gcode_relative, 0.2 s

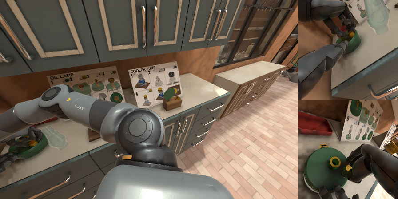R 663 -283 70, 0 -3 -100, -34 -94 3, 16, tips 18 31 123, 25 61 124, 6 66 124, -14 43 56. L 651 -146 26, 8 -9 -99, -57 81 -12, 29, tips 58 -103 74, 34 -145 95, 6 -153 102, -22 -144 97. Base. Head -83 38. Camera 58 -85 535, 10 -79 -61, -99 -12 0

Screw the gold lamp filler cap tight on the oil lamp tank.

T1 G91 G1 X0.1 Y0.0 Z0.4 A0.0 B0.0 C0.0 S17.4
T1 M100 (thumb) 1.0 -11.5 3.2
T1 M100 (index) 0.0 3.8 0.7
T1 M100 (middle) 0.0 7.2 2.1
T2 G91 G1 X0.0 Y0.0 Z0.0 A0.0 B0.0 C0.0 S14.3
